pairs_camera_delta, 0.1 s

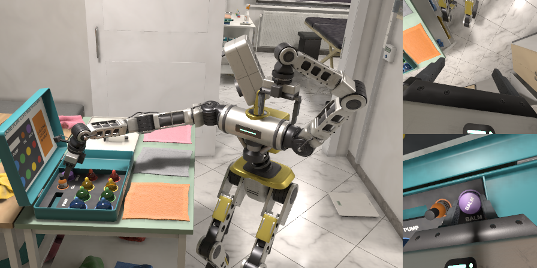R -559 167 1686, -39 83 40, -1 -44 90, 45. L 252 -62 1342, -5 90 43, 82 28 -49, 110. Base. Camera 955, 5 -90 -43

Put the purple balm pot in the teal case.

R: position x=+0 y=+1 z=+0 rotation rx=+0.0 ry=-0.5 rz=-0.2 grip=+15 | L: position x=+0 y=+0 z=+0 | base forward=+0 left=+0 turn_left=+0.0
